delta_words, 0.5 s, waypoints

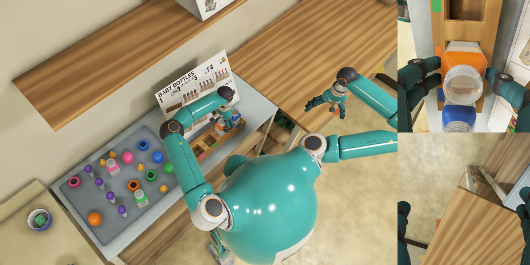R 554 1171 771, 0 100 1, -95 0 30, 126, tips 0 -75 146, 12 74 147, -12 74 147. L 132 1354 816, 2 100 -1, -68 2 73, 50, tips 0 33 145, 12 -33 147, -12 -33 147. Base. Camera 1453, 1 87 49, 100 -2 0

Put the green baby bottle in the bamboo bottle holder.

R right 0 L up 6 open 7t500503500i500497500m500497500 B500500500
